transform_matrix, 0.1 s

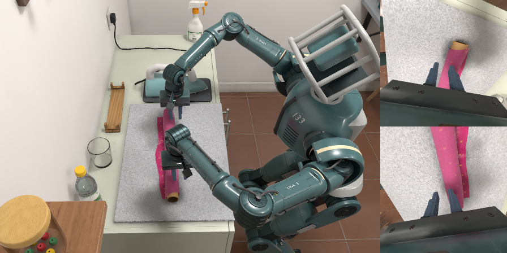R 519 -141 77, -1 0 -100, 100 6 -1, 24. L 503 147 80, -1 -1 -100, 100 8 -1, 25. Base. Camera 488 821 1063, -2 -68 -74, -100 2 1
right matrix: -0.059 0.998 -0.009 0.519 0.998 0.059 0.003 -0.141 0.003 -0.009 -1.000 0.077; gripper: 0.024
left matrix: -0.082 0.997 -0.014 0.503 0.997 0.082 -0.013 0.147 -0.012 -0.015 -1.000 0.080; gripper: 0.025
base: 0.000 0.000 0.000

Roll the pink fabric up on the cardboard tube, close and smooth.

right matrix: -0.059 0.998 -0.010 0.519 0.998 0.059 0.002 -0.141 0.003 -0.010 -1.000 0.064
left matrix: -0.082 0.996 -0.015 0.504 0.997 0.082 -0.012 0.147 -0.011 -0.016 -1.000 0.068
